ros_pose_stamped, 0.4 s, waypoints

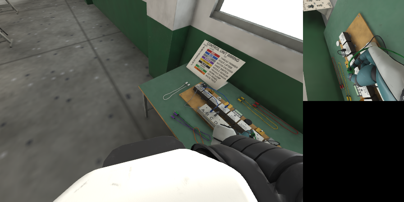R 84 -588 215, 27 -96 -7, -69 -14 -71, 2, tips 14 36 125, 16 60 125, 7 45 63, -10 43 56, -22 42 51. Base. Head -12 57. Camera 56 -21 783, 53 -11 -84, -21 -98 0
pose: {position: {x: 0.0836, y: -0.5875, z: 0.2154}, orientation: {x: 0.368, y: -0.631, z: 0.661, w: 0.172}}
gripper: {position: 0.0017}
thumb: {thumb_x: 0.0141, thumb_y: 0.0359, thumb_z: 0.1246}
index: {index_x: 0.0161, index_y: 0.0602, index_z: 0.1253}
middle: {middle_x: 0.0068, middle_y: 0.0450, middle_z: 0.0630}
ring: {ring_x: -0.0099, ring_y: 0.0433, ring_z: 0.0556}
little: {little_x: -0.0219, little_y: 0.0421, little_z: 0.0508}
base: {forward: 0.0000, left: 0.0000, turn_left: 0.000}
head: {pan: -0.215, tilt: 1.002}

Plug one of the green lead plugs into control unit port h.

pose: {position: {x: 0.0778, y: -0.6012, z: 0.1736}, orientation: {x: 0.549, y: -0.621, z: 0.522, w: 0.199}}
gripper: {position: 0.0000}
thumb: {thumb_x: 0.0153, thumb_y: 0.0456, thumb_z: 0.1218}
index: {index_x: 0.0176, index_y: 0.0493, index_z: 0.1217}
middle: {middle_x: 0.0067, middle_y: 0.0451, middle_z: 0.0630}
ring: {ring_x: -0.0103, ring_y: 0.0429, ring_z: 0.0558}
little: {little_x: -0.0215, little_y: 0.0421, little_z: 0.0508}
